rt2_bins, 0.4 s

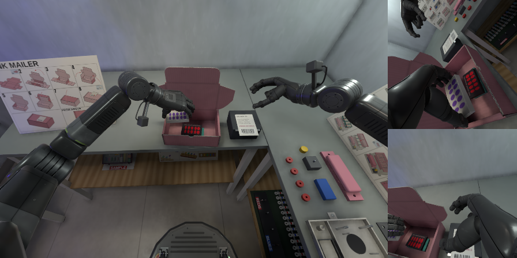R 524 -217 1004, 11 76 -64, 99 -14 1, 66, tips 15 6 125, 24 87 125, 7 87 125, -10 41 66, -21 40 59. L 526 59 911, 33 -1 -94, -7 100 -4, 86, tips 15 8 124, 21 -94 126, 4 -92 126, -12 -90 121, -28 -92 108. Base. Head 0 50. Camera 86 -2 1384, 62 0 -79, 0 -100 0

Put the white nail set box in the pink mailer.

0 128 128 128 128 128 128 78 128 128 128 128 128 128 128 128 128 128 128 128 128 128 128 132 92 96 130 126 103 65 128 128 128 128 128 128 128 128 128 128 128 128 128 128 128 128 128 128 128 128
